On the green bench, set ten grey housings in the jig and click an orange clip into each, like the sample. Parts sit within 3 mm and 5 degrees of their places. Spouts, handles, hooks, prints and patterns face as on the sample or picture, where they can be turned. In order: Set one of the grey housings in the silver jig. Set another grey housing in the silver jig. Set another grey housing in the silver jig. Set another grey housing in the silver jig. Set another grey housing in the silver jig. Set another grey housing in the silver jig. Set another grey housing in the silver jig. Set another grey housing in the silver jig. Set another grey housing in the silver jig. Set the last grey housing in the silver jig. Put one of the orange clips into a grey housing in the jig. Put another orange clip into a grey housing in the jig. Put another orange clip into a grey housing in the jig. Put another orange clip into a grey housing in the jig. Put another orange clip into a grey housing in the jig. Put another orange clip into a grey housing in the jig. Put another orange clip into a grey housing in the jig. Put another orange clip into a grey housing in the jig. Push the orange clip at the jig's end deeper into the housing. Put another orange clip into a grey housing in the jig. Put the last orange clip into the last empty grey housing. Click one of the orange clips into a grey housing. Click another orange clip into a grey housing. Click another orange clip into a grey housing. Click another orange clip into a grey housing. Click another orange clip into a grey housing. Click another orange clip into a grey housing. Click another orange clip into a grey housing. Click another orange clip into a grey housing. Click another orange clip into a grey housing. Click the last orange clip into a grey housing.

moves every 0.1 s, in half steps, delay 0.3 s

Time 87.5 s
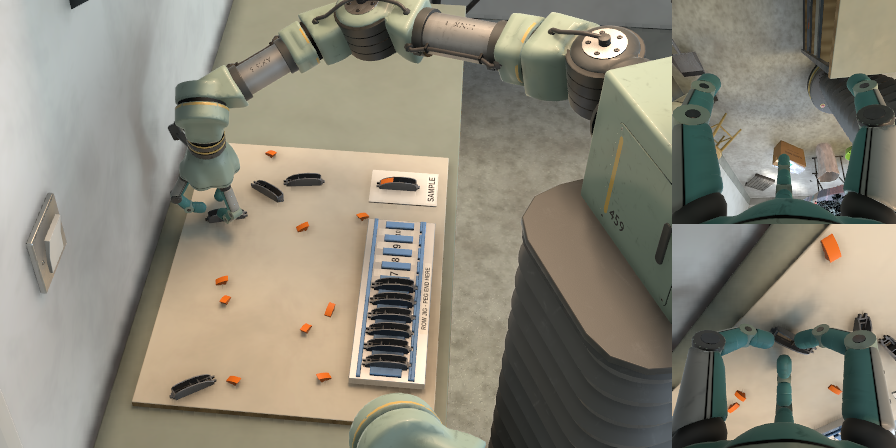C545 R450816572499600509598500519026t500479632i518511633m482511632e515732585 L515753377500600500469500595142t500582647i571459647m429459647e581699353

R504500499
hold
hold
hold
Rt500504500i497498500m503498500
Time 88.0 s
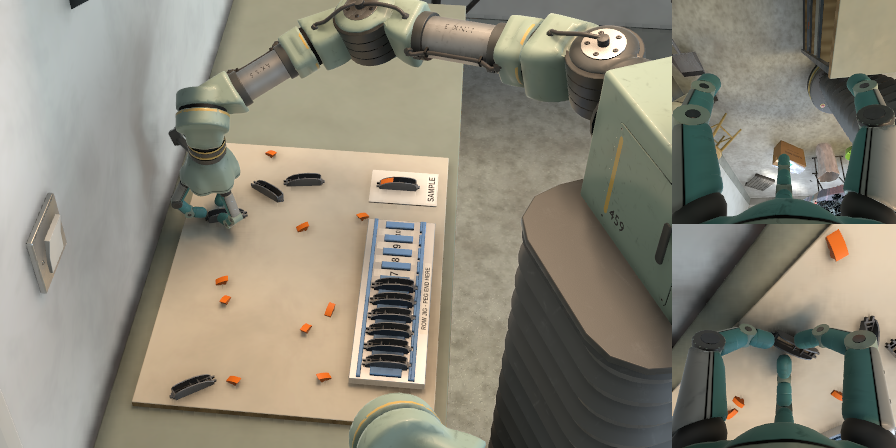C545 R450818572498600509598500519026t500479632i518511633m482511632e515733585 L515753377500600500469500595142t500582647i571459647m429459647e581699353

R504496499498500501500t500505500i491495500m508495500
Rt500505500i496497500m504497500
R504494499t500504500i496497500m504497500
R504480499t500504500i500500499m500501499
R508462498500496500500
R521444492499480498500t500499499i497499498m503499498
R539436483497462497500t500500498i494497497m506497497
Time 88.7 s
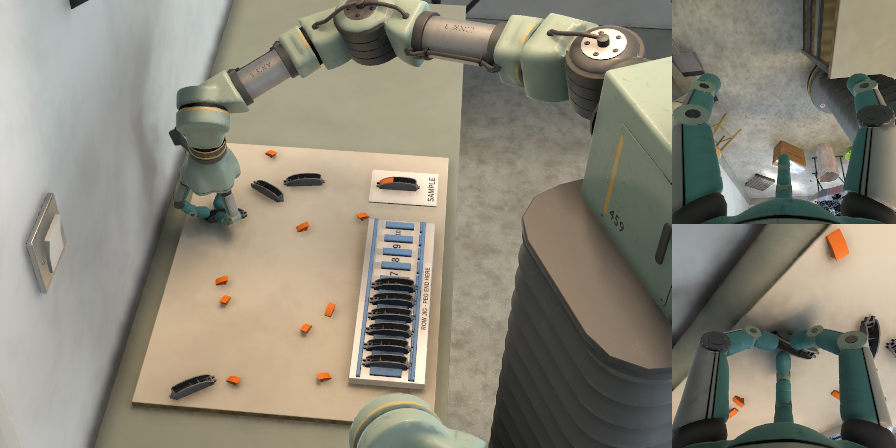C545 R450818572498600508598500519016t500485632i514508633m486507633e515733585 L515753377500600500469500595142t500582647i571459647m429459647e581699353

R564448474495436495500t500501498i493497496m507496496
R582468465492418494500m507497497
R595486460490404494500
R599494459488398495500m507499497
R601496458489398497500
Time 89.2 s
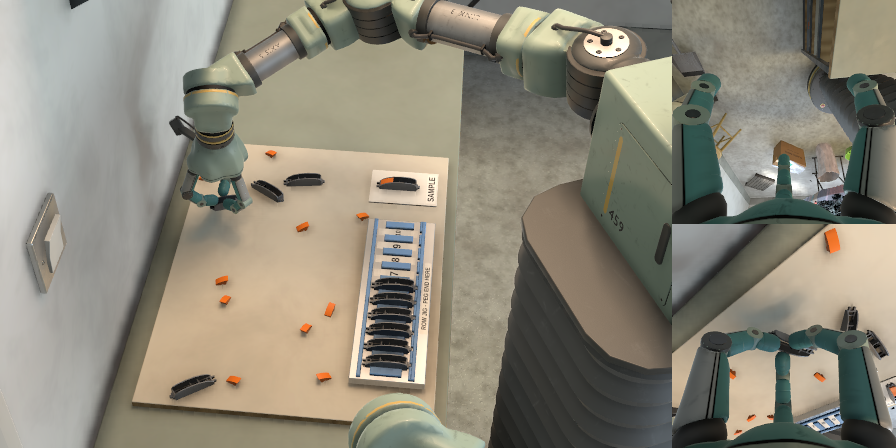C545 R455808570498600506593499538014t500487631i514506633m486506633e519726592 L515753377500600500469500595142t500582647i571459647m429459647e581699353

R601498458487398499500
R600498456488398501500
R601498458488396501500
R601498458488396503500
R599498459487398506500e529494523
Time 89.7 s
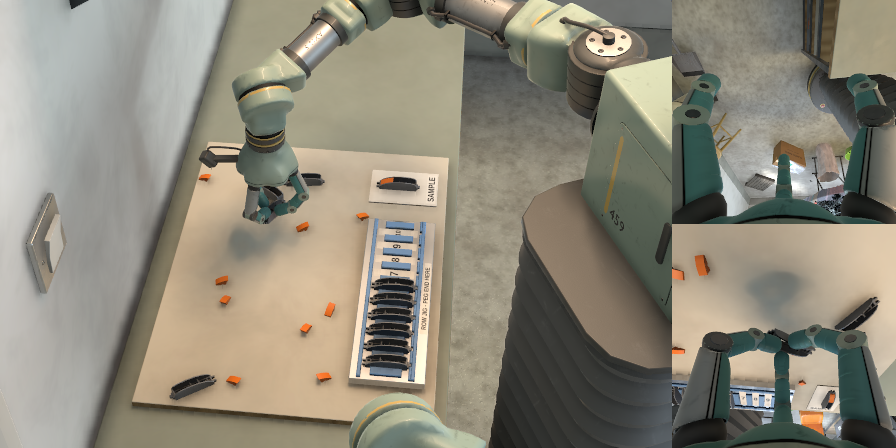C545 R476806561499600498542502591012t500488630i514506633m486505633e529724603 L515753377500600500469500595142t500582647i571459647m429459647e581699353

R598498457486398508500e529492523
R598496457486398510500
R601496458487398512500
R601498458487398514500
R599500459486400516500
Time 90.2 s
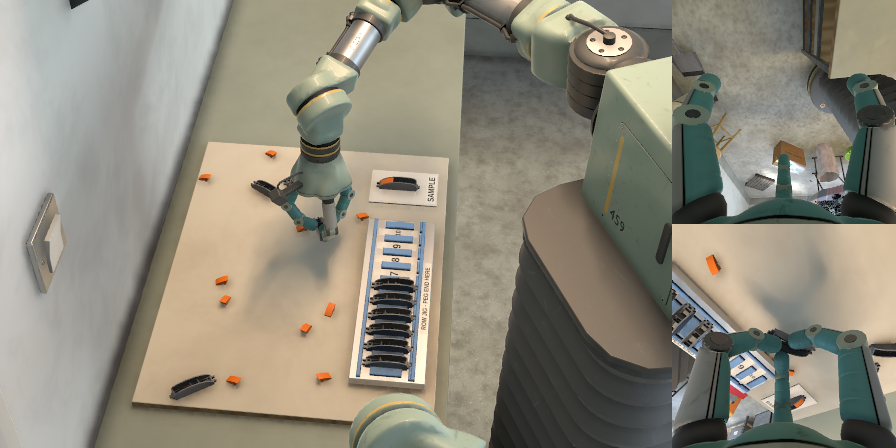C545 R497806551501599489466511593012t500488630i514506633m486505633e538722610 L515753377500600500469500595142t500582647i571459647m429459647e581699353

R595500460486402518500
R584508465488416516500
R569516471491432513500
R545520482494458508500
R524516489497478505500
